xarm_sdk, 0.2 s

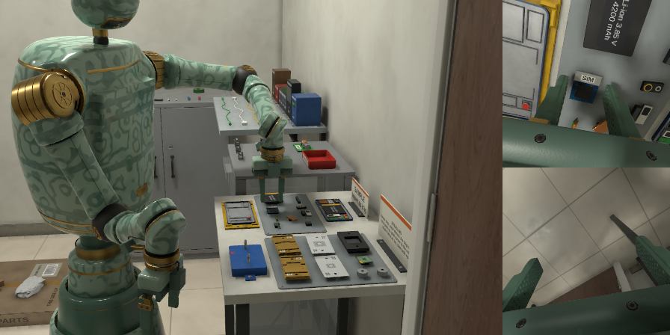R 373 -367 -9, -7 0 -100, 0 100 0, 110. L 455 207 43, -1 0 -100, 91 41 -1, 42. Base. Camera 808 -1204 604, -27 91 -31, 96 28 -1
right.set_servo_cartesian([372.7, -366.8, -8.7, -179.9, -4.1, 180.0])
right.set_gripper_position(850)
left.set_servo_cartesian([455.1, 207.5, 42.7, -179.6, 0.0, 114.1])
left.set_gripper_position(324)
base.move(0.0, 0.0, 0.0)

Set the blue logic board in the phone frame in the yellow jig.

right.set_servo_cartesian([372.8, -367.0, -8.9, -179.9, -4.1, 180.0])
left.set_servo_cartesian([456.1, 207.8, 41.5, -180.1, 0.1, 112.5])
base.move(0.0, 0.1, 0.0)
